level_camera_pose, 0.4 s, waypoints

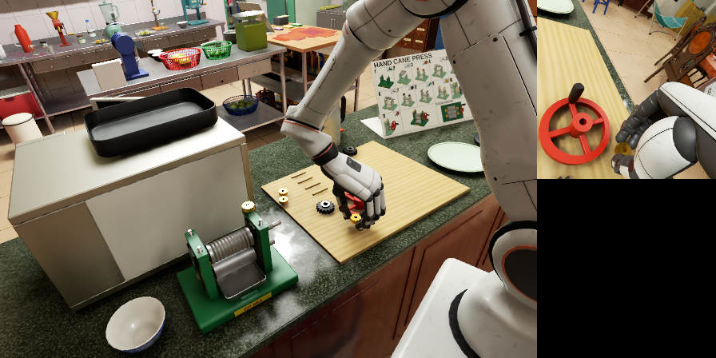R 181 577 655, 0 100 0, 95 0 -33, 18, tips 21 46 177, 30 84 178, 6 86 178, -18 79 173, -39 82 155. Base. Camera 626, -5 56 83, 100 9 0
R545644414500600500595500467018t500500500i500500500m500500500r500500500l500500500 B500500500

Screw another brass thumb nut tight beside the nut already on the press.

R535625408499600500598501481003t501509497i499494498m500496498r500501500l500501500
